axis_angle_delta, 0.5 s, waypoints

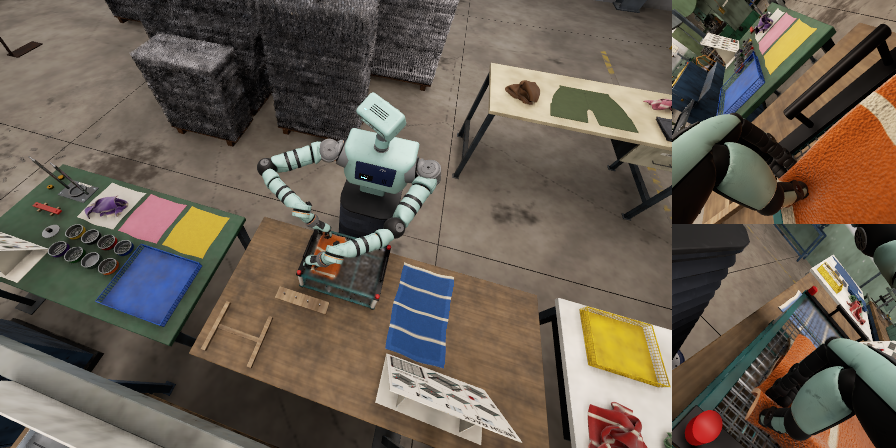R 373 -157 980, 0 0 -100, 0 100 0, 10, tips 12 24 105, 18 44 106, 2 49 105. L 546 -155 981, 0 0 -100, -17 99 0, 11, tips 13 -27 104, 17 -50 106, 3 -51 105. Base. Camera 991 64 2125, -51 -14 -85, -30 95 2

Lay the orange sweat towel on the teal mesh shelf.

right position: 0.0 0.0 -0.2; rotation: -0.78 -0.42 -0.46 0.3; gripper: 3.8; thumb: 0.1 -0.7 0.0; index: -0.1 2.5 -0.4; middle: 0.3 1.8 0.0
left position: -0.1 0.1 -0.1; rotation: 0.27 0.36 -0.89 0.5; gripper: 3.5; thumb: -0.1 1.3 0.0; index: 0.1 -1.1 0.0; middle: 0.0 -0.9 0.0
base: 0.0 0.0 0.0
